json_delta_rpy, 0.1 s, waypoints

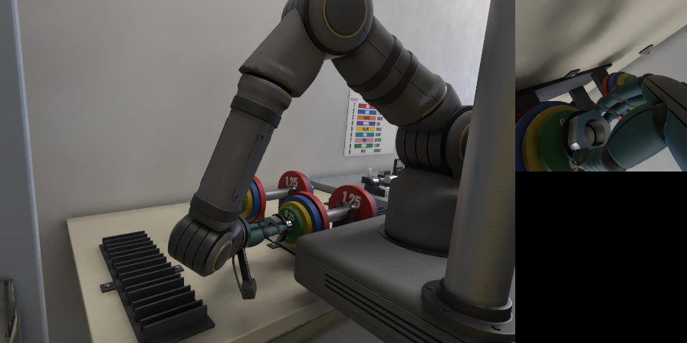R 264 163 95, 0 -100 0, 94 0 -35, 37, tips 13 14 105, 20 63 106, 5 63 105. Base. Camera -158 498 301, 80 -57 -18, -57 -82 4

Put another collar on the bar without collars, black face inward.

{"arm": {"position": {"x": -0.5, "y": 1.9, "z": -0.4}, "rotation": {"roll": -0.2, "pitch": 0.1, "yaw": 0.0}, "grip": 0.27, "thumb": {"thumb_x": 1.9, "thumb_y": 16.9, "thumb_z": -3.0}, "index": {"index_x": -0.9, "index_y": -9.5, "index_z": -2.4}, "middle": {"middle_x": 0.4, "middle_y": -8.5, "middle_z": -2.2}}, "base": {"forward": 0.0, "left": -0.4, "turn_left": 0.0}}
